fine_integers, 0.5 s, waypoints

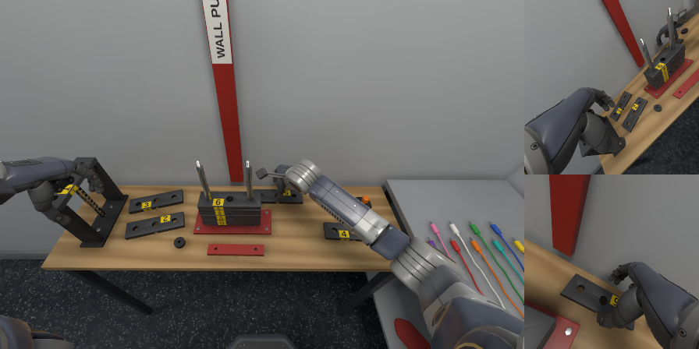R 598 -54 812, 3 17 -99, 100 -1 3, 69, tips 15 5 124, 24 88 126, 6 88 126, -10 41 66, -21 39 59. L 372 367 1052, 0 -1 -100, -97 26 0, 63, tips 15 -7 124, 24 -85 126, 6 -85 126, -10 -41 66, -21 -39 59. Base. Head 0 48. Camera 112 2 1422, 67 0 -74, 0 -100 0
59845,-5444,81183,-21521,-21465,-2138,6869,1525,466,12411,2395,8833,12579,612,8838,12579,-1003,4060,6582,-2122,3947,5917,37202,36690,105204,19138,-24883,72,6296,1484,-747,12448,2382,-8541,12571,620,-8545,12563,-988,-4051,6570,-2114,-3940,5937,0,0,0,4,8320

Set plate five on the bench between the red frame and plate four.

59673,-5574,77487,-21570,-21426,-2117,6831,1497,412,12369,2395,8856,12575,609,8822,12576,-1005,4059,6592,-2093,3951,5922,37196,36666,105213,19137,-24882,76,6287,1500,-709,12452,2385,-8524,12571,622,-8602,12562,-990,-4052,6517,-2136,-3950,5920,-2,-7,0,16,8323
